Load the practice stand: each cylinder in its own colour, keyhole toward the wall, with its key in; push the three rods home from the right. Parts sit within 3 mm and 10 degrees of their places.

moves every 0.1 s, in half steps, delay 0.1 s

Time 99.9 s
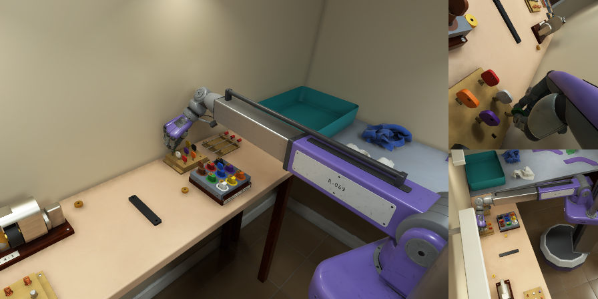C532 R464651491474594522435500424000t515540621i524556621m506554622r492529571l484530561e509600483

R544410458r500499496l500500498
R568432434r500499496l500500498
R584458416
R591474408
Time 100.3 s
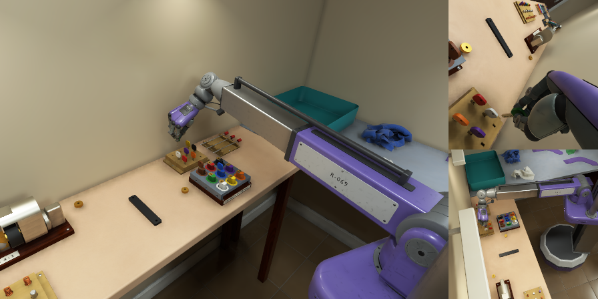C532 R473635481474594523435500424000t515540621i524556621m506554622r492528567l484531557e520588471

R594480407r500500497
R594482407
R592492407498498499500
R586508413
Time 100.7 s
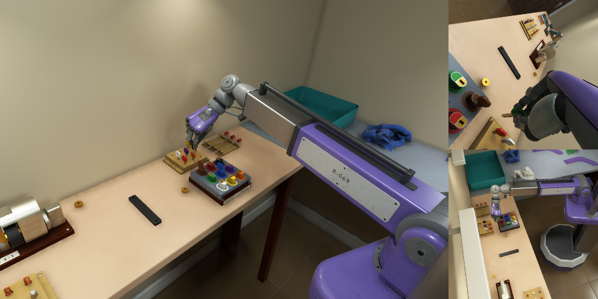C532 R491632463474594523435500424000t515540621i524556621m506554622r492528565l484531557e537586453

R568526434
R541538463
R517536486
hold
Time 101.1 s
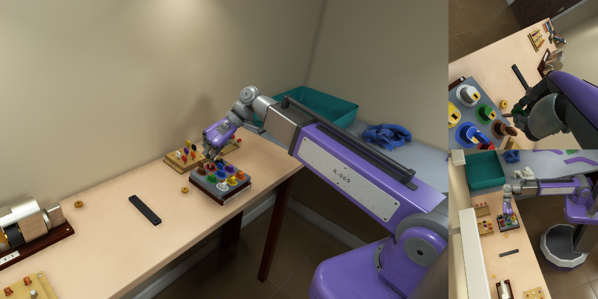C532 R502637451474594522435500424000t515540621i524556621m506554622r492528565l484531556e546591444

R503504499
hold
hold
R502500501500498500500
R504504502498496499500
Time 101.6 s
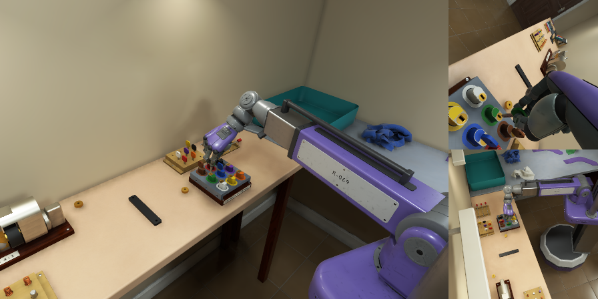C532 R503639451474594522435500424000t515540621i524556621m506554622r492528565l484531556e546592444

R504508502496494498500
R502510501
R502512501
R503510499
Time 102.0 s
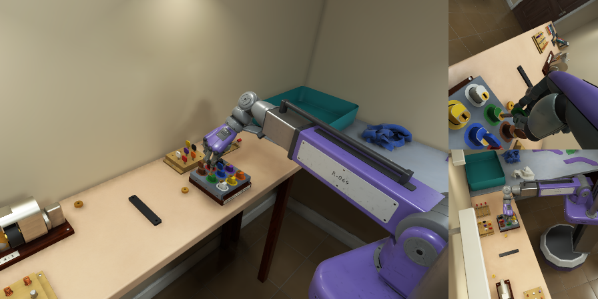C532 R503641452474595520438499422000t515540621i524556621m506554622r492528565l484531556e545594446

R503510499
R503510499t501511496i498493498r500501498
R503510499
R503510499
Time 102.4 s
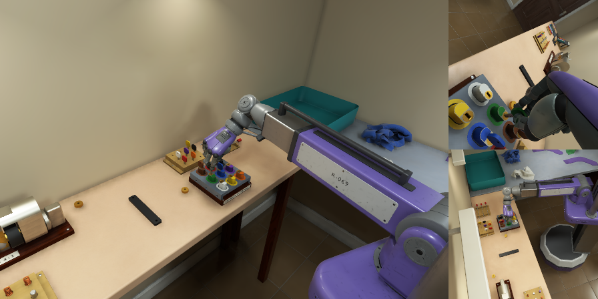C532 R503644452474595520438499422000t515540621i523555621m506554622r492528565l484531556e545596446

R502510501
R502510501
R503510499
R503510499
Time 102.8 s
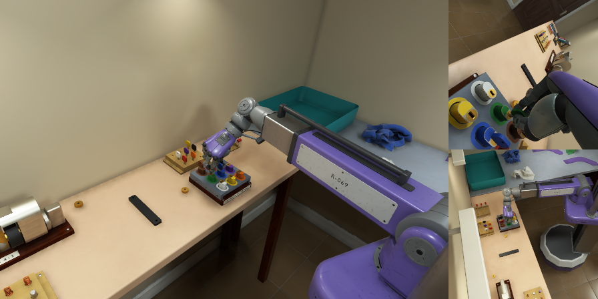C532 R503646452474595520438499422000t515539621i523555621m506554622r492528565l484531556e545598446

R503510499
R503508499
R503504499
hold
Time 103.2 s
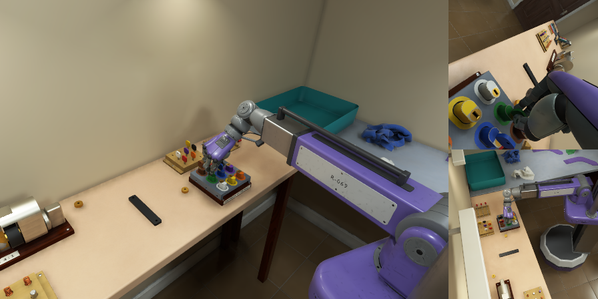C532 R503648452474595520438499422000t515539621i523555621m506554622r492528565l484531556e545600446

hold
Rt501510496i499496499m500496498
R502500501t500504499i500498500m500498500r500500499
Rt500499500i500501500m500501500r500500499l499500500
Rr499500500l500500499
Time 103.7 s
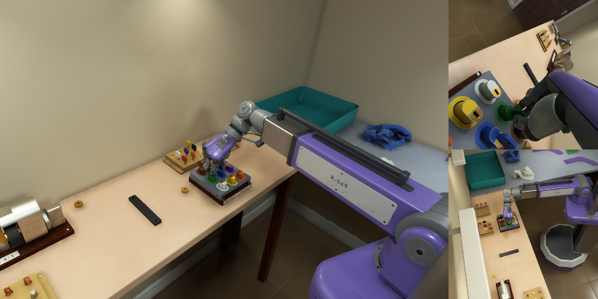C532 R503648452474595520438499422002t515538622i523556621m506555623r492528565l483531556e545600446

R503500499i500501500m500501499r499500500l501500500
R503496499t500499500m500501500r500500501l501500500
R502474501t500497500i500503501m500503500r501500500
R493454508t500494500i500506501m500507500r500500503l500499503
R464464537t500495500r500500505l499500508
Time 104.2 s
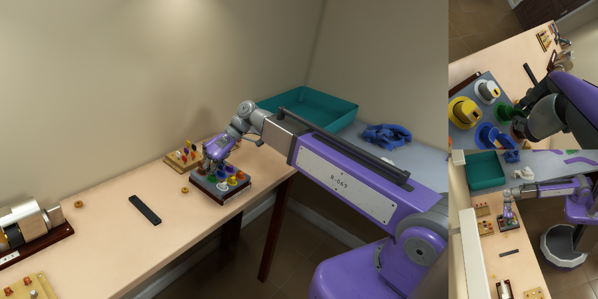C532 R502646452474595520438499422006t515536622i523558622m506557623r492528566l484531556e545596446

R430488569502502501500r499502508
R409512592502504501500i501502500r499502507l499502510
R407522595502504501500r500501504
R409528592501504503500r500501503l500501506
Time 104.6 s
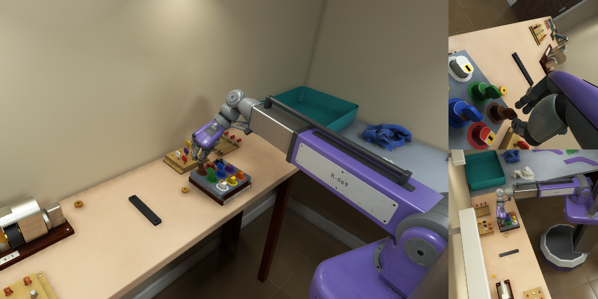C532 R486645468475595520436500423016t515532622i524563623m506563622r491530575l482531567e529597462

R414526587503504504500r500501503
R431520567l500501502
R454514548l500501502
R478506524
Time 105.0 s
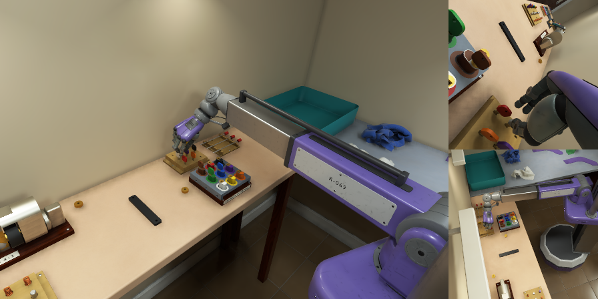C532 R471650483474594521435500424016t515532622i524563623m506563622r491531578l482532570e516601476

hold
hold
hold
R503498499
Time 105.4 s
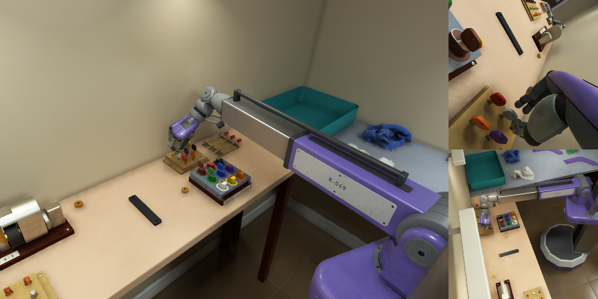C532 R470650484474594522435500424016t515532622i524563623m506563622r491531578l482532570e515601477

R503500499t500501500i500497499
R501510498t500505501i500494499m501496501
R500520500t500505500i500496499
R500522500t500505500i500499500m500496500
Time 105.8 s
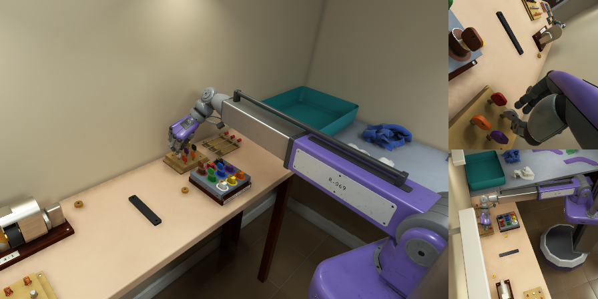C532 R470652484474594522435500424011t515534622i524559622m506561623r491531578l482532570e514603477

R503518499t500505500i500499500m500494500
R503510499t500504500i500495499m500494500
Rt500504500m500495500
R503498499t500500499i500495499m500499500
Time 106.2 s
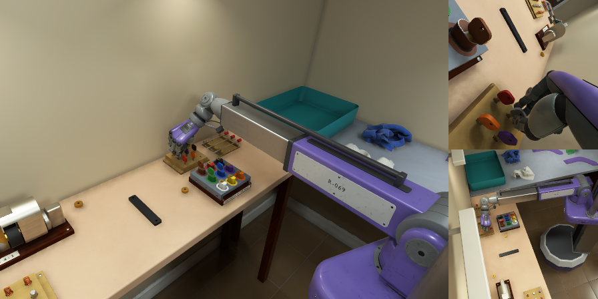C532 R470655484474594522435500424002t515538623i524556622m507555624r491531578l482532570e514606477

Rt501507497i499499500m499497498r500500499
Rt502513495i499498500m499494497r500499496l501499497
Rt503518493i498496499m499492496
Rt502516493i499494498r500499496l502499496
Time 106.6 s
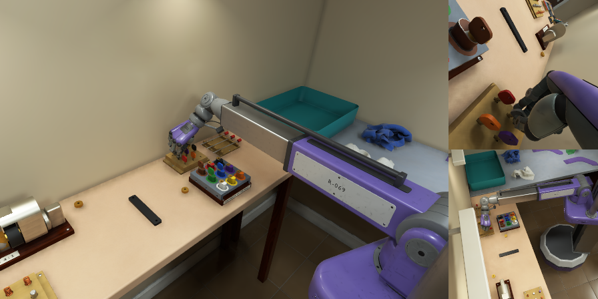C532 R470655484474594522435500424000t515539622i524555621m506554623r492531577l482532569e514606477

Rm500492496r500499496l502500496
Rt502515494i499493498r500499496l502500496
R503484499r500499496l501499496
R503460499r500499496l500499496
